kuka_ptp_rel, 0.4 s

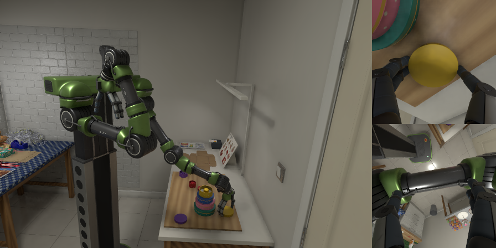R joints -3 77 129 -2 114 2, 272 -206 1519, 0 0 -100, 100 0 0, 126, tips 0 -75 146, 12 74 147, -12 74 147. L joints 10 32 45 -40 -60 -104, 653 385 829, 0 0 -100, 34 94 0, 88, tips 0 52 145, 12 -53 146, -12 -53 146. Torso joints 727. Base. Camera 1042 -834 1742, -49 83 -27, 85 52 4

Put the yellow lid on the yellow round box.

R: PTP_REL {A1 0.01, A2 0.02, A3 0.04, A4 0.01, A5 -0.05, A6 -0.01}
L: PTP_REL {A1 -0.24, A2 -3.03, A3 11.18, A4 1.78, A5 -6.27, A6 -5.11}
L: GRIP(72.6)
L: SET_thumb({thumb_x 0.0, thumb_y -1.7, thumb_z 0.3})
L: SET_index({index_x 0.0, index_y 2.1, index_z 0.9})
L: SET_middle({middle_x 0.0, middle_y 3.0, middle_z 0.7})
